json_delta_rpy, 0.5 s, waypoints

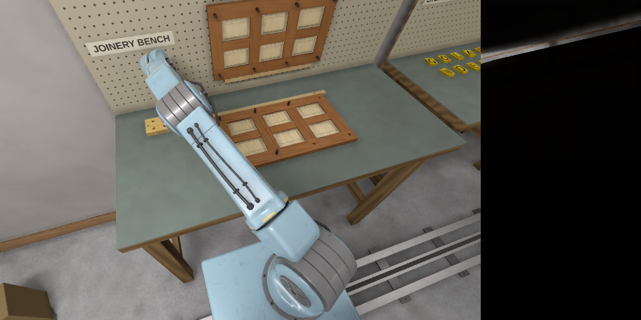R 785 197 34, 27 0 -96, 0 -100 0, 8. Base. Camera 10 162 634, 56 -19 -81, -31 -95 0

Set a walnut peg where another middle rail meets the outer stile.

{"arm": {"position": {"x": -27.3, "y": -25.5, "z": 48.8}, "rotation": {"roll": 0.0, "pitch": -0.1, "yaw": 0.0}, "grip": 0.00}, "base": {"forward": 0.0, "left": -0.1, "turn_left": 0.0}}
